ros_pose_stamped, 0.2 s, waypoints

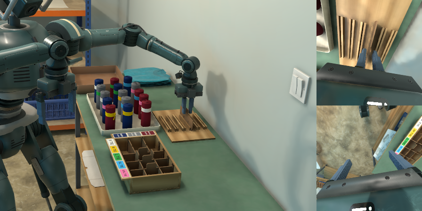R 389 -143 290, 0 0 -100, 0 100 0, 110. L 410 580 70, 1 0 -100, 61 79 0, 18. Base. Camera 1395 -1069 921, -52 75 -40, 81 59 6
right_pose: {position: {x: 0.3885, y: -0.1434, z: 0.2902}, orientation: {x: 0.000, y: -1.000, z: 0.000, w: 0.000}}
right_gripper: {position: 0.1100}
left_pose: {position: {x: 0.4102, y: 0.5804, z: 0.0695}, orientation: {x: 0.323, y: 0.946, z: 0.001, w: 0.004}}
left_gripper: {position: 0.0181}
base: {forward: 0.0000, left: 0.0000, turn_left: 0.000}

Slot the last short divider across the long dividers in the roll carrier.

right_pose: {position: {x: 0.3885, y: -0.1435, z: 0.2901}, orientation: {x: 0.000, y: -1.000, z: 0.000, w: 0.000}}
left_pose: {position: {x: 0.4099, y: 0.5805, z: 0.0683}, orientation: {x: 0.327, y: 0.945, z: 0.000, w: 0.003}}
base: {forward: -0.0001, left: -0.0001, turn_left: 0.000}
